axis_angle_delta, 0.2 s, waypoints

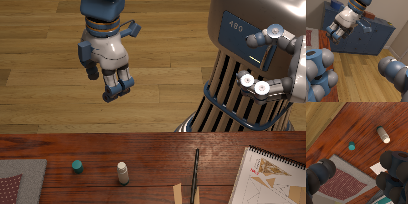R 634 -56 1007, 19 6 -98, 4 100 7, 48, tips 0 -36 116, 15 35 117, -15 35 117. L 479 169 1112, 41 -90 -14, -81 -43 40, 48, tips 0 36 116, 15 -35 117, -15 -35 117. Camera 868 326 1501, -43 -44 -79, -71 70 0

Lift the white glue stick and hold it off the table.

right position: 1.2 3.2 -0.2; rotation: 0.32 -0.92 -0.22 2.3; gripper: 3.9; thumb: 0.0 0.2 0.0; index: 0.0 -0.1 0.0; middle: 0.0 -0.1 0.0
left position: -1.0 -1.2 0.8; rotation: -0.64 -0.77 0.00 18.5; gripper: 4.0; thumb: 0.0 -0.2 0.0; index: 0.0 0.2 0.0; middle: 0.0 0.2 0.0
